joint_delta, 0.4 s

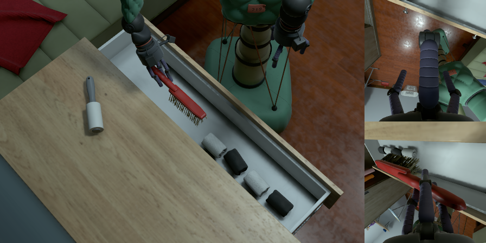R joints 45 22 34 93 53 27 -82, 455 -376 222, 41 41 -82, -14 -86 -49, 32. L joints -25 29 8 97 -22 57 39, 495 2 464, 0 0 -100, 0 -100 0, 102. Torso joints 354. Camera 1387 -251 1833, -43 -3 -90, -3 100 -2

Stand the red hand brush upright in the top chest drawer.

R568614583372588492334481
